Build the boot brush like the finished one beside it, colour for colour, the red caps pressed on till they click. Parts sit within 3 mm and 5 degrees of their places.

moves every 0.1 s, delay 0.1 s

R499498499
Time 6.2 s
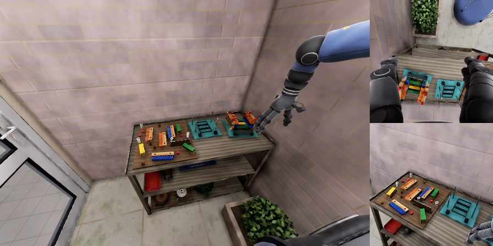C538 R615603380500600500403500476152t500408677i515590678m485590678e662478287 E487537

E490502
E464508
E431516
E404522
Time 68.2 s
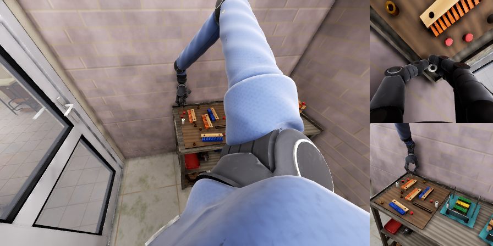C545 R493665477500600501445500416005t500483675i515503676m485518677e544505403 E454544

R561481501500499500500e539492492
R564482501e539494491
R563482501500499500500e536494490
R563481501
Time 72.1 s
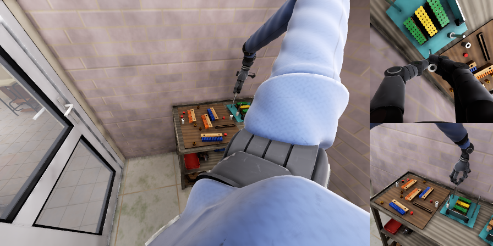C545 R608637483496600497451495413005t500482675i515502676m485517677e599494381 E454544

R499509498
R499517498
R500526498
R500532498
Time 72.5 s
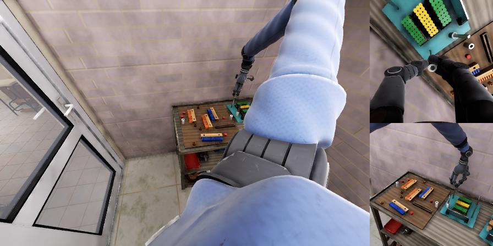C545 R608643483496600497451496413005t500482675i515502676m485517677e600496383 E454544

R500533498
R500534498
R500532498
R499530498
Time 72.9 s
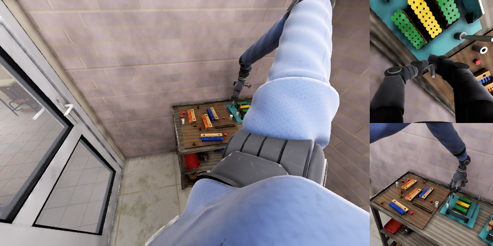C545 R608658483496600497451495413005t500482675i515502676m485517677e601506387 E454544

R500526498
R500517498
R499509498
hold
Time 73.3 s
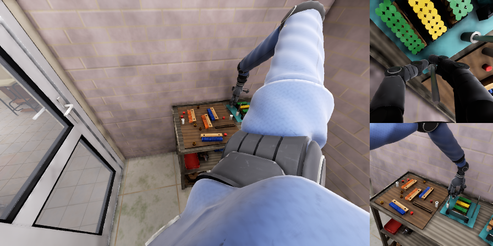C545 R608669483496600497451495413005t500482675i515502676m485517677e602515389 E454544

R500499498
hold
hold
Rt500505498m500493497
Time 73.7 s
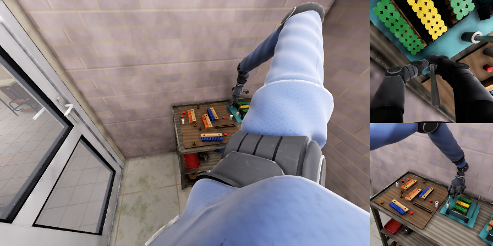C545 R608669483496600497451496413005t500482675i515502676m485517677e602516390 E454544

R500497498t500502499m500497499
Rt500499500i500501500m500501500
R499496498t500498500i500502500m500502500
R499490498t500497500i500504500m500503500
R500481499t500496500i500506500m500504500
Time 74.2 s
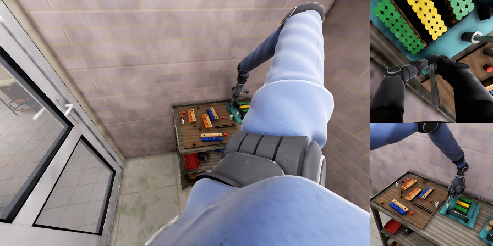C545 R608669483496600497451496413007t500481676i515502676m485519678e602515389 E454544

R499467499t500493500i500519501m500506500
R499454498501500499500t500495501i500518502
R499443498501500498500t500499501m500501500
R498442494501500498500t500501501e488465491
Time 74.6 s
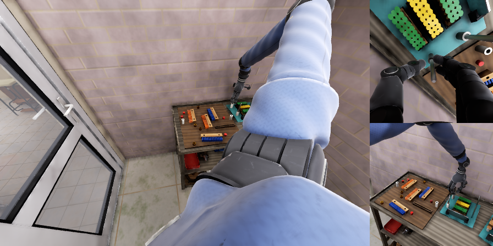C545 R608657483496600498451497413023t500474676i515517676m485524678e602506386 E454544

R491460477501498499500e491464487
R485484458501496499500
R483510449500495499500
R483526450500494499500
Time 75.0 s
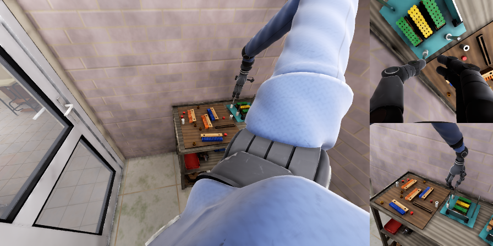C545 R605641475498600501454500411025t500475677i515523677m485523677e601488378 E454544

R484534452500494499500
R484532455500495500500
R486526461500496500500
R488519468499497501500
